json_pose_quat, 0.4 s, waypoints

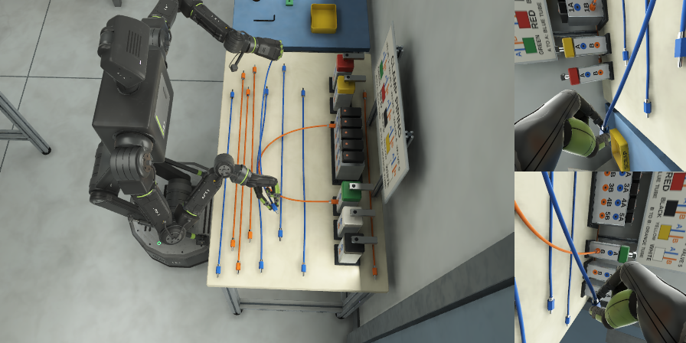R 461 -228 127, 39 -70 -60, 87 49 0, 3, tips 14 33 125, 16 55 126, 7 45 62, -11 43 56, -22 42 50. L 460 423 126, 38 70 -61, -87 49 1, 1, tips 15 -35 124, 16 -57 126, 6 -45 63, -10 -43 56, -22 -41 51. Base. Camera 449 -786 1607, -3 42 -91, 100 4 -1
{"right": {"position": [0.461, -0.228, 0.127], "rotation": [0.386, 0.452, 0.772, -0.226], "gripper": 0.003, "thumb": [0.014, 0.033, 0.125], "index": [0.016, 0.055, 0.126], "middle": [0.007, 0.045, 0.062], "ring": [-0.011, 0.043, 0.056], "little": [-0.022, 0.042, 0.050]}, "left": {"position": [0.460, 0.423, 0.126], "rotation": [0.380, -0.451, 0.775, 0.228], "gripper": 0.001, "thumb": [0.015, -0.035, 0.124], "index": [0.016, -0.057, 0.126], "middle": [0.006, -0.045, 0.063], "ring": [-0.010, -0.043, 0.056], "little": [-0.022, -0.041, 0.051]}, "base": [0.000, 0.000, 0.000]}

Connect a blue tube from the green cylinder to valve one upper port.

{"right": {"position": [0.514, -0.217, 0.147], "rotation": [0.416, 0.330, 0.832, -0.164], "gripper": 0.000, "thumb": [0.018, 0.061, 0.114], "index": [0.022, 0.027, 0.113], "middle": [0.007, 0.045, 0.063], "ring": [-0.010, 0.043, 0.056], "little": [-0.022, 0.042, 0.052]}, "left": {"position": [0.514, 0.368, 0.144], "rotation": [0.412, -0.328, 0.833, 0.167], "gripper": 0.000, "thumb": [0.018, -0.059, 0.115], "index": [0.020, -0.033, 0.115], "ring": [-0.011, -0.043, 0.056], "little": [-0.021, -0.041, 0.051]}}
